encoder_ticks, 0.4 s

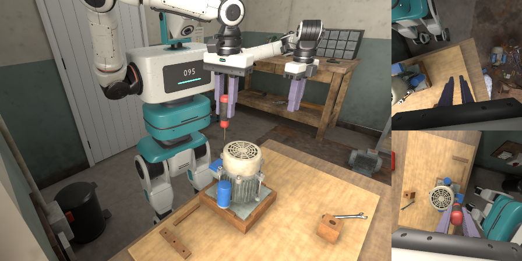R joints 150 9 -123 96 -30 75 135, 366 -20 328, 0 0 -100, -96 -27 0, 28. L joints 112 62 -90 111 107 -105 52, 396 293 269, 0 0 -100, -1 100 0, 18. Torso joints 389. Base. Camera 806 -425 597, -72 49 -49, 57 82 -2
3759,2146,649,3144,1705,2905,3584,28,3328,2754,1027,3311,3270,856,2638,18,389,0,0,2048

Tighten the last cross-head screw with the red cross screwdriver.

3738,2161,682,3136,1678,2930,3482,0,3328,2753,1027,3310,3270,856,2638,18,389,0,0,2048
